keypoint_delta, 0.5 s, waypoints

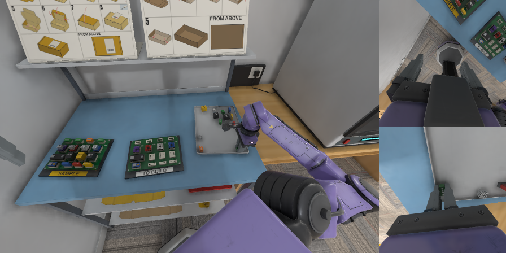R 226 545 362, 0 100 0, -8 0 100, 13. L -397 261 119, 0 100 0, 82 0 58, 94. Base. Head -35 48. Camera 570, 0 74 67, 100 0 0

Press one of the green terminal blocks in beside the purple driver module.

R465462503499500512501500487 L499500500 B500500500
